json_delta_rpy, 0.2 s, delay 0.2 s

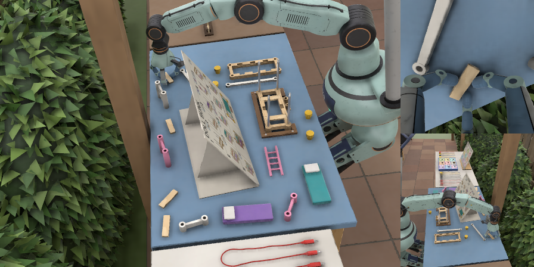R 653 -149 0, 2 -5 -100, 92 39 0, 26, tips 0 -25 132, 15 9 132, -17 10 132. Base. Camera 520 1328 1164, 1 -70 -71, -99 8 -10

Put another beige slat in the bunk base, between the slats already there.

{"arm": {"grip": 0.04, "thumb": {"thumb_x": 0.0, "thumb_y": 1.6, "thumb_z": -1.1}, "index": {"index_x": -3.4, "index_y": -2.6, "index_z": -2.6}, "middle": {"middle_x": 2.1, "middle_y": -1.1, "middle_z": -1.5}}}
